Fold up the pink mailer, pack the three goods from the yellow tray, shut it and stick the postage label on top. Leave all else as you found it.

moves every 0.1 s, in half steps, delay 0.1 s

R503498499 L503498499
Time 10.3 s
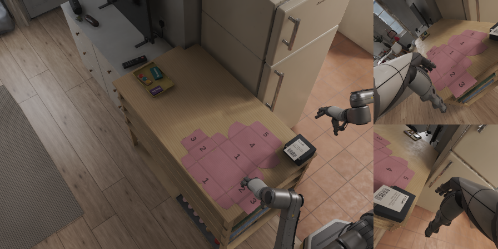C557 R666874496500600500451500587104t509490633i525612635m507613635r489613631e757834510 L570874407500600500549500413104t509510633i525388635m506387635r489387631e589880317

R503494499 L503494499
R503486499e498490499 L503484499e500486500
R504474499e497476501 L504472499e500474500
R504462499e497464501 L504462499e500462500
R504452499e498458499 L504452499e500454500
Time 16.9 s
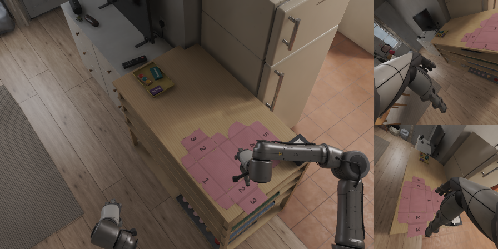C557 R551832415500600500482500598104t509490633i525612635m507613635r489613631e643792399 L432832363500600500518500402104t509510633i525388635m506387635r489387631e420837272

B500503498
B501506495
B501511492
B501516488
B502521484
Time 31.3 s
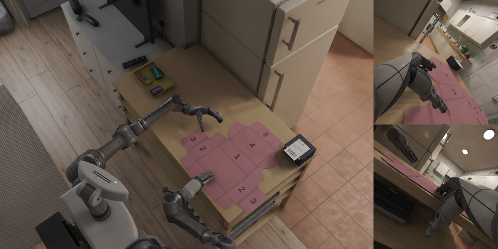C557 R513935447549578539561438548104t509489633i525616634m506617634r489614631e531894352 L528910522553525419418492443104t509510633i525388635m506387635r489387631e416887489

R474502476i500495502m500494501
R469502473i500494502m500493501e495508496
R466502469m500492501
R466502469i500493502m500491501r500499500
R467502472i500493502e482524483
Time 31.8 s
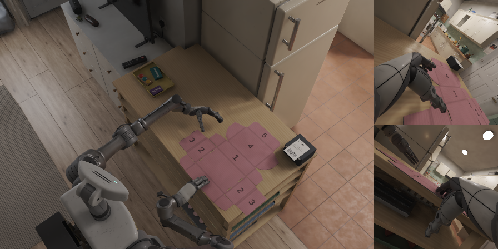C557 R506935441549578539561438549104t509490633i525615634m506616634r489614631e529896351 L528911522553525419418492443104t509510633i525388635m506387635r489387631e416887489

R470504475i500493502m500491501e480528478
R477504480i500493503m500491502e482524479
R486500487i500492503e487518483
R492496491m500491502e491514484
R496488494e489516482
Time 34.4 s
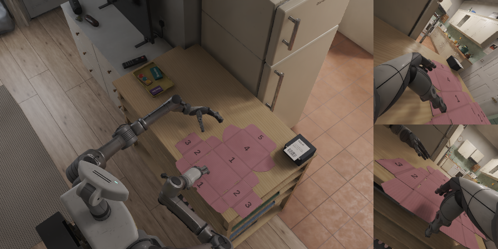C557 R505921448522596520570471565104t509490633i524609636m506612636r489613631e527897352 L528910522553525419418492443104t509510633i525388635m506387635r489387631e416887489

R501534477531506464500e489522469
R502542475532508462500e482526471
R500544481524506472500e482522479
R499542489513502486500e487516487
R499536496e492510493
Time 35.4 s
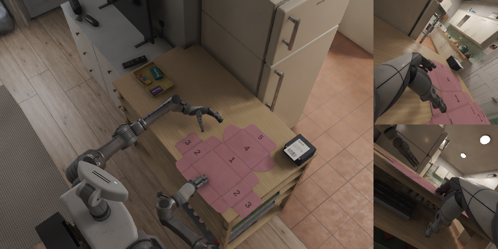C557 R506935443551575542558434548104t509489633i524614634m507615635r489613631e522905344 L528910522553525419418492443104t509510633i525388635m506387635r489387631e416887489

R498508495m500496500
R492508491i501498501m500495501
R486506485i501497501m500493501
R479504480i501495502 L499496497
R474504476i500493502m500490501r500498501e493506496
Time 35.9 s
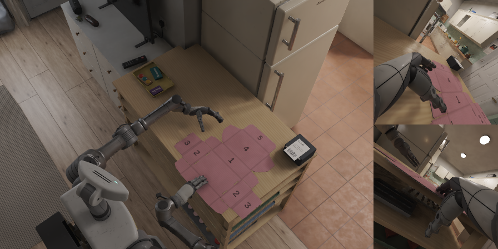C557 R504936442551575542558434548104t509489633i525617633m507618634r489615631e521906343 L528911523553525419418492443104t509510633i525388635m506387635r489387631e416887489

R473504474i500492502e493506496
R483506482i500492503m500489502
R492506491i500492503m500489502r500498501
Ri499491503
Ri499490503m500488502r500497501
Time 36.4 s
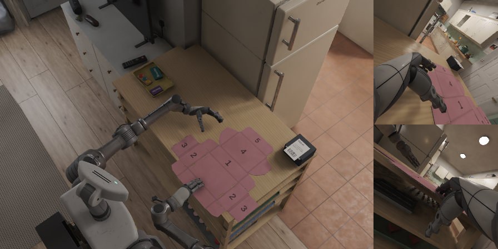C557 R500936438551575542558434548104t509489633i526615634m507616634r489614631e520908342 L528910523553525419418492443104t509510633i525388635m506387635r489387631e416887489

R499504497m499487502
R499492497496502505500i499490503
R498480499496502507500m500487502r500498500
R496470507490498511500i500492502r500500499
R494460519480492521500i500496501m500495501r500501499e516482522
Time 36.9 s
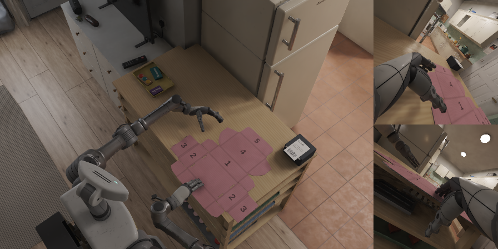C557 R500933439549578540560437549101t509490633i524607636m506606636r489611632e519908342 L528910523553525419418492443104t509510633i525388635m506387635r489387631e416887489

R495456532469490534500i500503499m500503500r500502500e522472535
R500454538462490542500i500507498m500509499e519468544
R508450532462492542500i500507498r500501500e516468546
R516452522466496537500m500506499e515470543
R525466519474498527500e514472534
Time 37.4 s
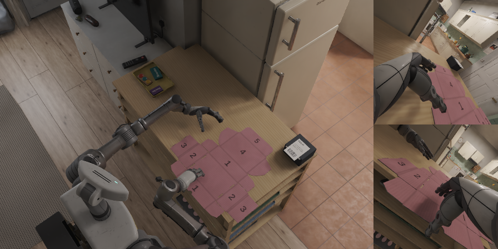C557 R499922446516597515570478567104t509490633i525611635m506611636r489613632e524901352 L528910523553525419418492443104t509510633i525388635m506387635r489387631e416887489

R530478523483500518500i500501500e512476525
R525488519492500510500e509482516
R518494510497500503500
R508498503
hold
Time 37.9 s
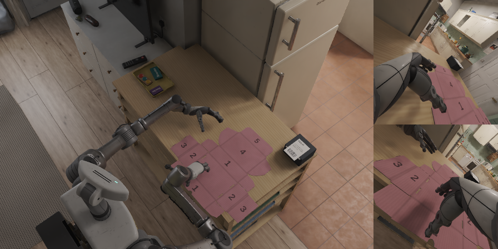C557 R505918451504600503572495569104t509490633i525613635m506612636r489613631e527895358 L528910523553525419418492443104t509510633i525388635m506387635r489387631e416887489

hold
hold
R496518492t501506501i500497501m500497500r500496500
R491532489503500499500t501507501i500493501m500493500r500493500 L501498498500498500500
R488526485513502487500t501507501i500490501m500490500r500490500
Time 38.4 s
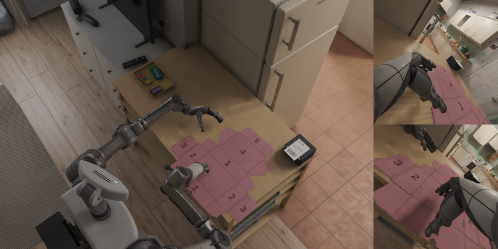C557 R504921450504600504572494569102t509493634i525611635m506611636r489611631e526896357 L528910523553525419418492443104t509510633i525388635m506387635r489387631e416887489

R488514485524502474500t501504500i500494500m500496500r500495500
R487506483529500470500t501504500i500498499m500496500r500495500e499514472 L498496495
R487506483529498470500i500498500m500497500e501512473
R488506485529498472500t500508501i500496501e498512476
R489506488526500473500t501520501i500489501m500493500e494512479 L501496496
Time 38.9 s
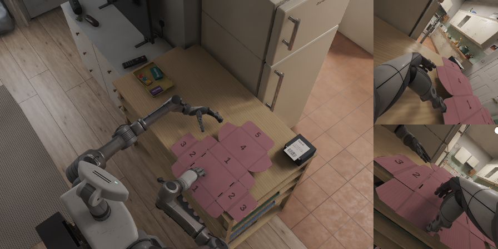C557 R502924448527593525567463564085t510500634i525602636m506602636r489602631e525901350 L528911523554525420418491443104t509510633i525388635m506387635r489387631e415888489

R493506489522500478500t501527499i499485500m500492499e494508485 L508498490498502499500
R498504495516500484500t500521499i499489499 L515500480496504499500
R501504496510500491500t498486498i500509499m500504500 L532502462492504497500
R503502499t496475498 L546504446490504499500
R503502499t496472498 L556504435490506499500
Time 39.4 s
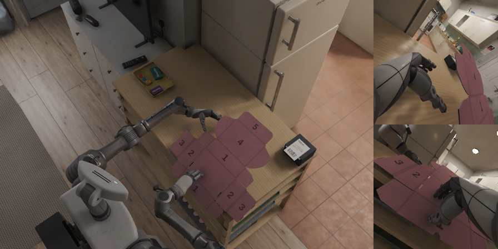C557 R500924447540583539560444557065t513515634i524594636m506597635r489602631e523903347 L533911517552521417417490445104t509510633i525388635m506387635r489387631e419888487

R501500498500500500500t497482497 L562502430490506499500
R501500498499500502500 L557498433492504497500
R503498499497500503500 L548498440
R502498501490500509500t500500501 L530498462499498497500
R503496503483500518500t500504501 L512498483501500496500
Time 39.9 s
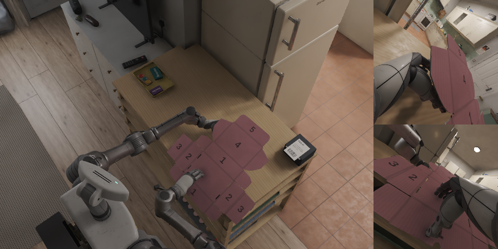C557 R501924447538585536561447559095t509490631i524601636m506601635r489602631e523903347 L548912500549514414415488449104t509510633i525388635m506387635r489387631e429890480

R505494504478500522500t501506501e507488515 L502502494506502496500
R506494506477500524500t501507501 L499504496508504494500
R508496507475500525500t501511502i500496500m500498500 L498504495510502495500
R508498507474500527500t501518502i500491500m500496500 L496504492510500495500
R506498506474500527500t501518502e507486523 L494504492510502495500
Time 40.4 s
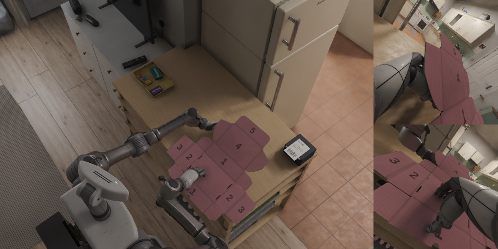C557 R502924448518597516570476567083t510500634i524599636m506599635r489602631e524901351 L548913499548517414413495450104t509510633i525388635m506387635r489387631e432890479

R505502504474500527500t500498500i500504500m501502501e507484523 L494502492510504497500
R496508501476500526500i501506500m501504501 L494500492507502498500
R490512499484500516500i501507500m501505502
Ri501506499m502503501 Lt500502499
R501498498503500499500m502501502 L499498497500500500500
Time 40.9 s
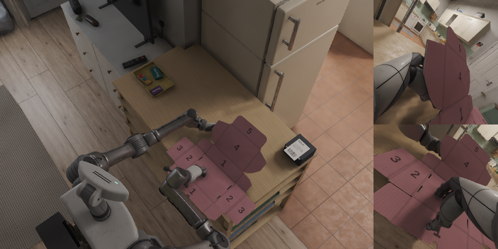C557 R501923448500600500573500569084t511502634i524601635m505603634r489602631e524898357 L547915498547521414412500452104t509509633i525388635m506387635r489387631e431891478

Ri501502500m503500502
R503502499i500498501
hold
hold
R492514497492498510500i500499500m501504501 L499500497
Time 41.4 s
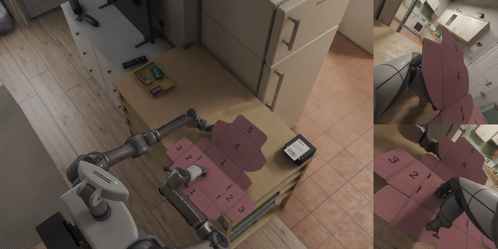C557 R502922448502600501573498569083t510501634i525602636m507600636r489602631e525898356 L547915498547520414412500452104t509510633i525388635m506387635r489387631e431891478

R488522498486498516500 L497500497501498503500
R489524501484498516500m502502501 L498496495501500503500
R496524501487498514500 L496492492501504503500
R496524499489498513500m503499502 L496490488503508503500
R496528499490498511500 L494488485507510504500t500500499
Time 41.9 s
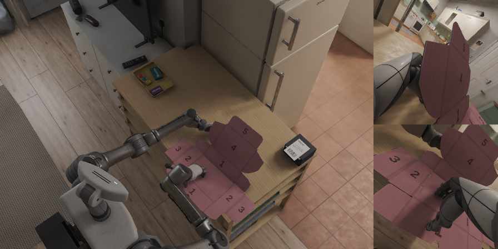C557 R500923448493600494572509569085t510501634i525601636m505604634r489602631e524898359 L546914497545522413411500454104t509510633i525388635m506387635r489387631e431891478

Rm503498503 L493486483509510505500
L491488484510510508500t500500499
Rm504498503 L492494491t500499500
hold
Rm504497503
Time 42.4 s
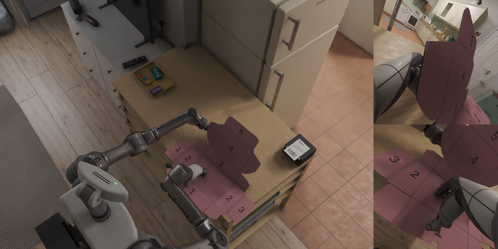C557 R501923448493600494572509569084t510501634i525600636m505603635r489602631e523898359 L545912493537529412408500461102t509506633i525388635m506387635r489387631e429890480

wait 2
Rm504497503 Lt500501500
Ri500502499
Rm505496503
Ri500503499
hold
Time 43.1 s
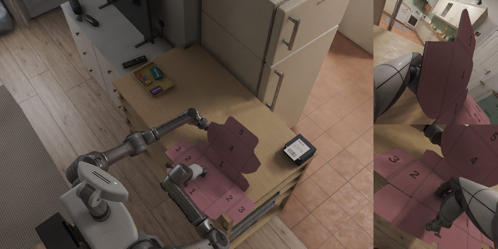C557 R501923449494600493572509568084t510501634i525601635m506602634r489602631e524898359 L545912493537529412408500461102t510505633i525388635m506387635r489387631e429890480

hold
Ri500500501
Ri500499501m504496504
Lt500501500
Ri500498500
hold
Ri500498500
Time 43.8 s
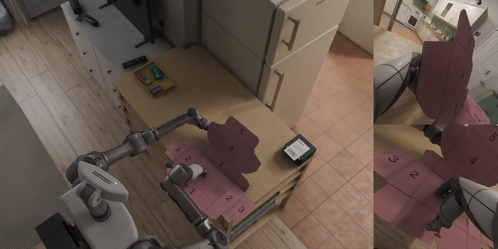C557 R501923449494600493572509568084t510501634i525601635m506602635r489602631e524898359 L545912493537529412408500461101t510505633i525388635m506387635r489387631e429890480

hold
hold
Rm505496504
hold
hold
hold
hold
Ri500501500
hold
Rm504496503
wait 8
R491528497491498514500 L485502499500494500500
R492526497489498515500 L473504497500490500500
R492526497489496515500 L468506495499490502500
R492526497489496515500 L472504495499494502500
R493524496489498515500m503497503 L480502491501498503500
